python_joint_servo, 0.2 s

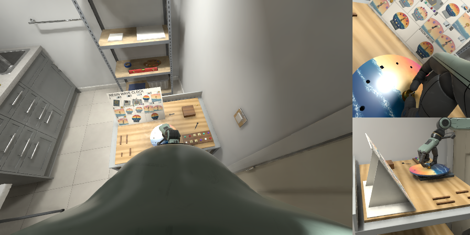R joints -1 -9 103 16 -60 -28, 495 76 64, 0 0 -100, 91 42 0, 6, tips 22 37 129, 24 71 131, 8 54 77, -14 51 69. Torso joints 822. Base. Camera 99 -3 968, 53 -2 -85, -4 -100 0
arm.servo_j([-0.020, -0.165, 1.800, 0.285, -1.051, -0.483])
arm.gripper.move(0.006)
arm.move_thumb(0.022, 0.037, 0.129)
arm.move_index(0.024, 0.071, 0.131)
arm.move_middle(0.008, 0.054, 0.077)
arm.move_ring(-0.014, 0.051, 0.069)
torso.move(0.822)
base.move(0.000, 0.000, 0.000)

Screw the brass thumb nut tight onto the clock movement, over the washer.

arm.servo_j([-0.101, -0.194, 1.820, 0.087, -0.986, -0.157])
arm.gripper.move(0.000)
arm.move_thumb(0.024, 0.045, 0.125)
arm.move_index(0.025, 0.064, 0.127)
arm.move_middle(0.008, 0.054, 0.076)
arm.move_ring(-0.014, 0.052, 0.068)
